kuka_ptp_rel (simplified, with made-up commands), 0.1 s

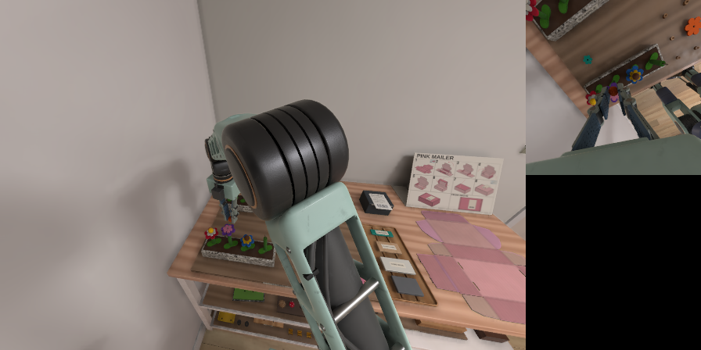R joints -58 31 -17 89 10 61 48, 407 377 216, 1 0 -100, -18 -98 0, 19. Torso joints 386. Base. Camera 5 156 719, 79 19 -58, 24 -97 0

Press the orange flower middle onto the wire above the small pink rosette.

PTP_REL {A1 -0.61, A2 -0.32, A3 0.13, A4 0.60, A5 -0.15, A6 -0.32, A7 0.71}
GRIP(12.0)
